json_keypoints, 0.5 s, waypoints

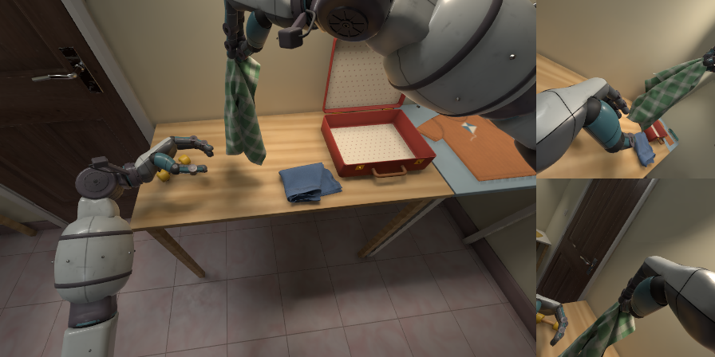R 679 7 396, 40 35 -85, 65 55 53, 0, tips 18 49 153, 29 60 154, 4 57 153. L 630 129 137, -18 -97 -16, -98 18 0, 46, tips 21 -25 153, 30 -91 155, 6 -92 155. Base. Head -6 54. Camera 210 -8 599, 59 -6 -81, -10 -99 0
{"right": {"points": [630.5, -34.5, 497.3, 672.1, 1.6, 390.2, 685.0, 12.6, 400.8], "thumb": [18.0, 49.0, 153.4], "index": [29.4, 59.9, 154.0], "middle": [4.2, 57.4, 152.7]}, "left": {"points": [651.6, 245.1, 156.6, 598.1, 134.4, 137.3, 662.7, 122.6, 137.6], "thumb": [21.1, -25.2, 152.8], "index": [30.0, -91.1, 154.7], "middle": [5.5, -91.5, 154.6]}, "base": [0.0, 0.0, 0.000], "head": [-0.104, 0.942]}

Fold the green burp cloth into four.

{"right": {"points": [630.2, -34.5, 497.3, 672.0, 1.6, 390.3, 684.9, 12.6, 400.9], "thumb": [25.6, 85.5, 136.1], "index": [28.4, 37.2, 142.8], "middle": [6.5, 49.5, 147.9]}, "left": {"points": [619.6, 247.2, 128.6, 585.3, 127.6, 123.7, 651.8, 127.0, 123.4], "thumb": [21.0, -25.0, 152.8], "index": [29.9, -91.9, 155.0], "middle": [5.6, -91.6, 154.5]}, "base": [0.0, 0.1, 0.000]}
